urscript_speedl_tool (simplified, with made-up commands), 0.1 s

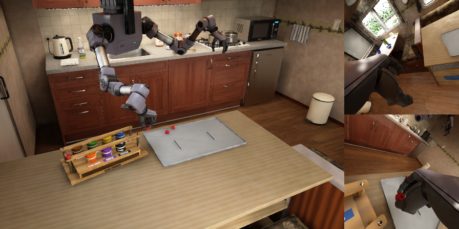R -135 708 1159, 1 100 0, 45 0 89, 17, tips 14 31 124, 22 62 125, 5 63 125, -12 42 56, -28 39 51. L 345 458 1831, 0 100 0, -82 0 57, 66, tips 15 -6 125, 24 -88 125, 5 -87 126, -11 -40 66, -27 -38 59. Base. Camera 1673, 0 48 88, 100 -1 0

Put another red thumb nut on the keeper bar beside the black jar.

right: speedl(in_tool([0.049, -0.147, -0.101, 0.06, 0.05, 0.46]), a=5)
right: rq_move(250)
right: set_thumb([0.000, 0.000, 0.000])
right: set_index([0.000, 0.000, 0.000])
right: set_middle([0.000, 0.000, 0.000])
right: set_ring([0.000, 0.000, 0.000])
right: set_little([0.000, 0.000, 0.000])
left: speedl(in_tool([0.000, 0.000, 0.000, 0.00, 0.00, 0.00]), a=5)
left: rq_move(79)
left: set_thumb([0.000, 0.000, 0.000])
left: set_index([0.000, 0.000, 0.000])
left: set_middle([0.000, 0.000, 0.000])
left: set_ring([0.000, 0.000, 0.000])
left: set_little([0.000, 0.000, 0.000])
set_base([0.000, 0.000, 0.00])
